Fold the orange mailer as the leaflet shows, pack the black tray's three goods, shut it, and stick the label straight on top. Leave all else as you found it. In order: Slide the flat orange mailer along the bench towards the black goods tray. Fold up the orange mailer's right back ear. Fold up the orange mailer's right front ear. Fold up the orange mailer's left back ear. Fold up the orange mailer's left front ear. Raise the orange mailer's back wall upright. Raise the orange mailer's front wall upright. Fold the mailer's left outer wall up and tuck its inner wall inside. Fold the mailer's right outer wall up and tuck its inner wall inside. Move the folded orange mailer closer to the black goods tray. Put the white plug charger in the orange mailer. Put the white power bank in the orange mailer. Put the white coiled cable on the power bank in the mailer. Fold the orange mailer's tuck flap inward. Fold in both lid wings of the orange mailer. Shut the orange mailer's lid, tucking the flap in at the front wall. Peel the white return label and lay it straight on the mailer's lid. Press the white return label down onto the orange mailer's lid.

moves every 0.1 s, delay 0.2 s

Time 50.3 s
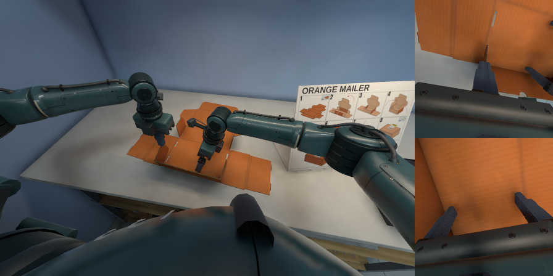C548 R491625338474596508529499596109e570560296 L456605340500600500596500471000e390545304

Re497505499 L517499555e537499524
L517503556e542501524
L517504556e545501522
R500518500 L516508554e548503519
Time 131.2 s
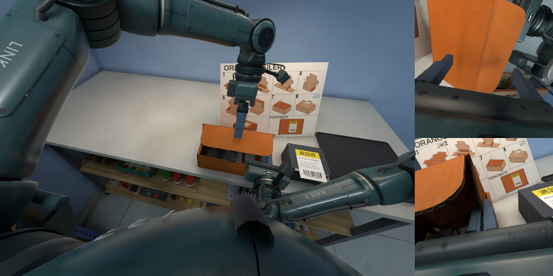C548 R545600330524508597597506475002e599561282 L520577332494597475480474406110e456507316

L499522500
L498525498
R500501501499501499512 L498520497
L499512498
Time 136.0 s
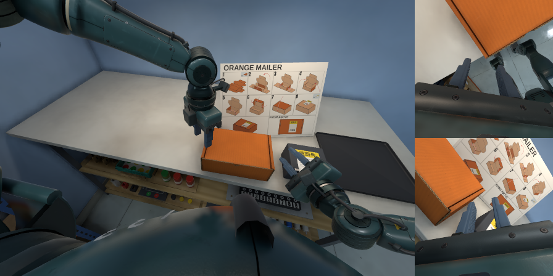C548 R557595321484526595543415530030e629548242 L491587328501600500561500421044e428500312

R500498503504496480500e499501504 L450485504499460501500e449515481
R500499501502498490500 L461488503500468501500e461513483
L473492502500478501500e476506487
L487496501500489500500
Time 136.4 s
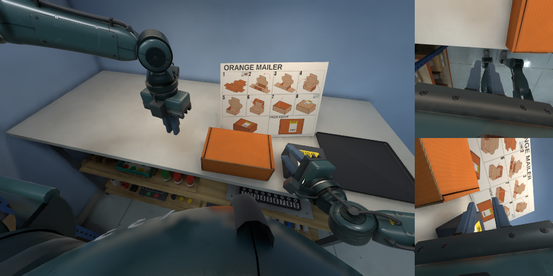C548 R557594322486524596506403525030e628548245 L470581330500600500595500468008e405505305

hold
hold
hold
hold
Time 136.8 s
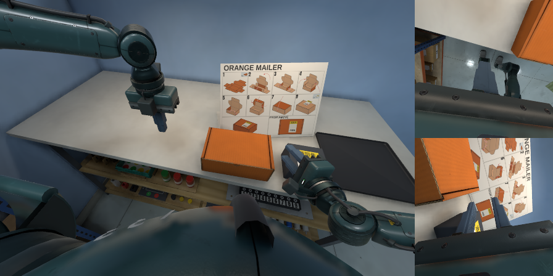C548 R557594322487524596505403525030e628548245 L465580330501600500598499482000e398507301

B499500499
B490499490
B475498474
B461497458
B455497452
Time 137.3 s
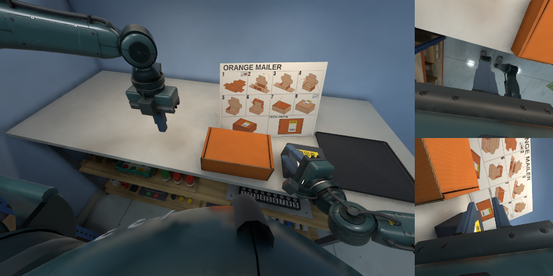C548 R557594322487525596505403526030e628548245 L465580330500600500598500482000e398507301

B459498456
B472498470
hold
hold
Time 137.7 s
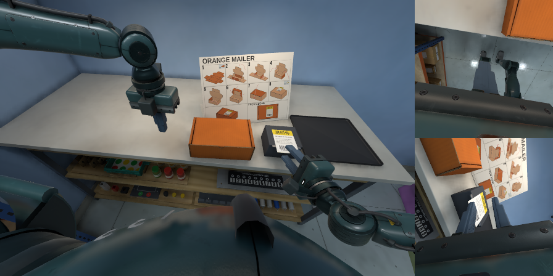C548 R557594322487524596505403525030e628548246 L465579330500600500598500482000e398507302

hold
hold
hold
hold
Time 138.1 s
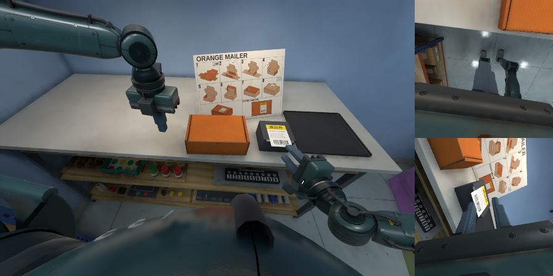C548 R557594322487524596505403525030e628548245 L465580330500600500598500482000e398507301

hold
hold
hold
R511505504502506498500
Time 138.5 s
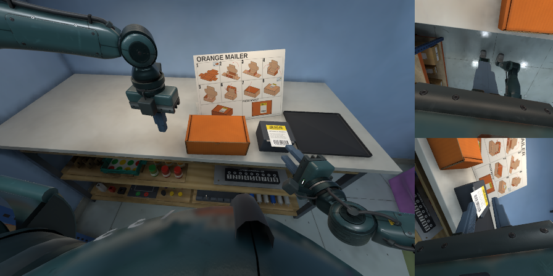C548 R557594322487524596505403525030e628548245 L465580330500600500598500482000e398507301

R521510510503511495500
R520514518500513494500
R514514522496511495500
R507510515496507497500
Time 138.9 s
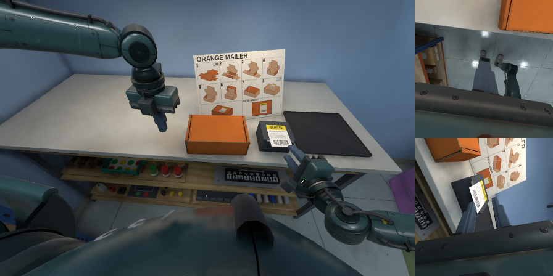C548 R561596324495522597504403523030e628550247 L465580330500600500598500482000e398507301

R503504506
hold
hold
R497508506
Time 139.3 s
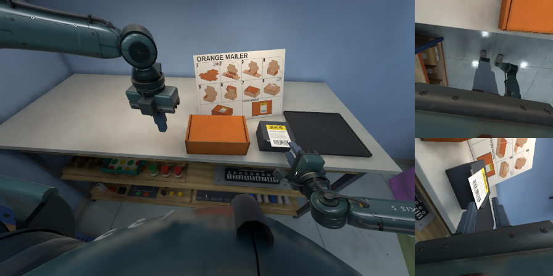C548 R565600330506526596502403526030e625552253 L465580330500600500598500482000e398507301

R495516512e492506515
R497515517
R500509519
R501505519
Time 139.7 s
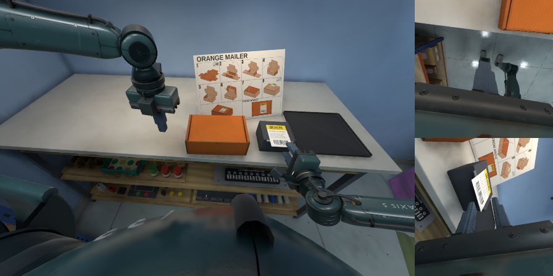C548 R564603333506526596502403526030e623553256 L465579330500600500598500482000e398507301

R502503516500500500470
R501501510
hold
hold
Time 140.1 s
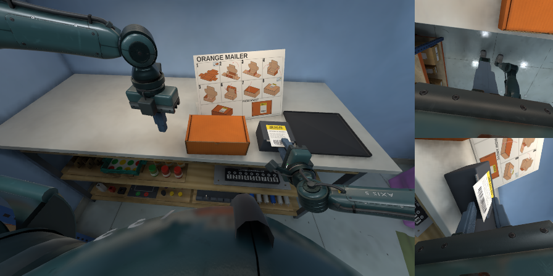C548 R564606340506526596502403526027e621554260 L465580330500600500598500482000e398507301

hold
hold
R500500500
R500497500
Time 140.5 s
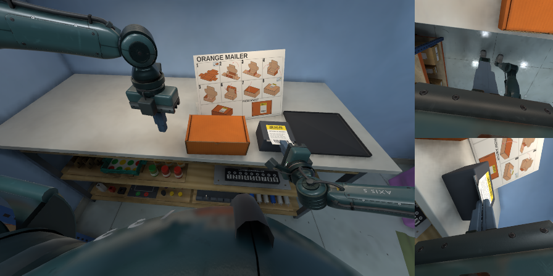C548 R564606341506526596502403526000e620554261 L465580330500600500598500482000e398507301

R500491500
R500483500497500500500
R500476500495500501500e506479497
R499469501494499501500e505475497
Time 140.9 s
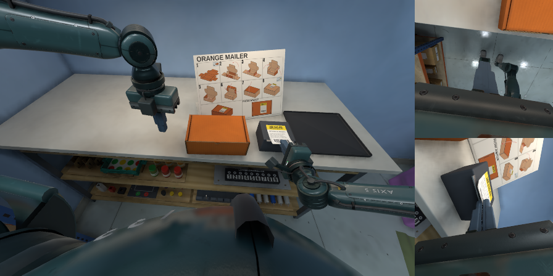C548 R564605341506526596502403526000e621554260 L465580330500600500598500482000e398507301

R500465501e507475494
R499463496502500500500
R496465493508500499500
R479472498513498499500
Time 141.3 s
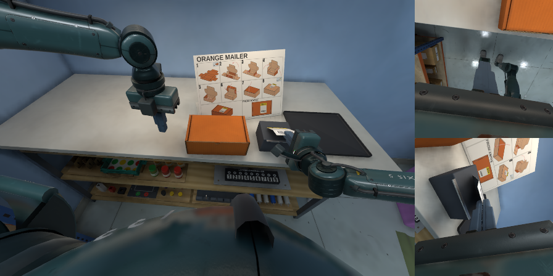C548 R564594342505532594502405532000e623544259 L465580330500600500598500482000e398507301

R461479507515495500500
R447492513514492501500e472517540
R442502514513491502500e467519542
R440508512509490502500e465520538
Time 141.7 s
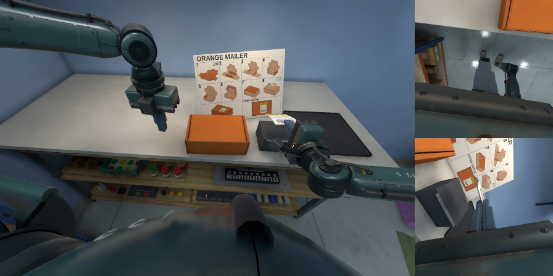C548 R558581340504520598501402520000e621545262 L465579330500600500598500482000e398507301

R440510511504489502500e465518532
R440511512497489501500e466510529
R443512511492490500500e466502527
R455510508491492499500e474498520
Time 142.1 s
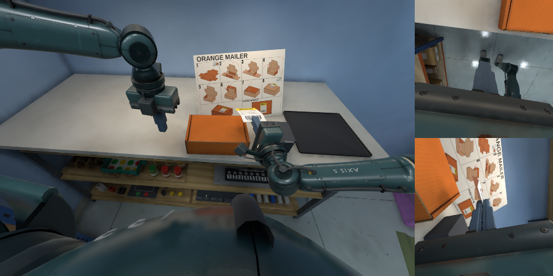C548 R530582346488504599503400505000e607553278 L465580330500600500598500482000e398507301

R470507505492495499500e482497513
R486504502e490498507
R496501501
hold
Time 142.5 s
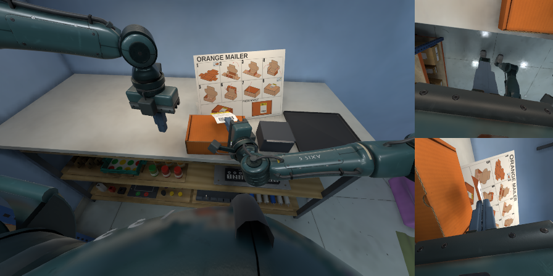C548 R511586349477515596501401516000e595553287 L465580330500600500598500482000e398507301

hold
hold
R500502504496505499500 L501501514500498500500
R501503507492509498500 L502502529500496500500
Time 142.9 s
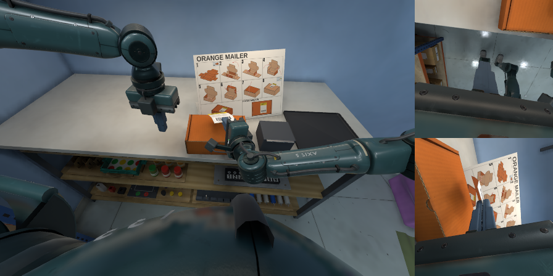C548 R510586350477517596501401517000e594553288 L465579330500600500598500482000e398507301

R500504508490511497500 L503504543500494500500
R501504508490512496500 L504505551500492500500e524503518
R500504507490512497500 L508506554500492500500e530504520
R501504507491511497500 L514508553501493500500e535508522
